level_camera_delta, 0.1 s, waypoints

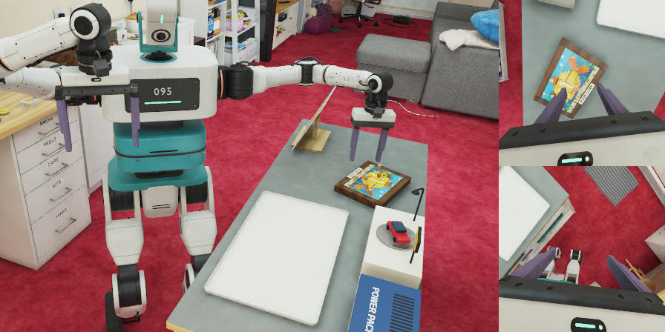R -287 478 898, 0 100 0, -96 0 -28, 128. L 434 706 1339, 2 100 0, -100 2 1, 75. Base. Camera 825, 4 50 87, 100 -7 0

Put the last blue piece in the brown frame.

R500500499 L460490480500500502500 B500500500
